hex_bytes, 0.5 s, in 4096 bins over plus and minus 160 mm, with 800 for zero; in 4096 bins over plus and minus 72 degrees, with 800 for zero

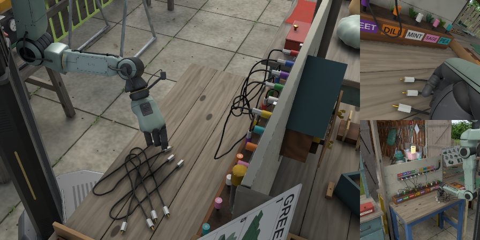R -66 933 913, 14 99 2, 33 -3 -94, 26, tips 22 25 128, 22 88 130, 8 53 89, -13 49 79. Base. Camera 980, 0 68 74, 100 0 0

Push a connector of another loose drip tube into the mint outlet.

7EE80986480C803808C8A80081A80080A7DB800800800800800800800800800800
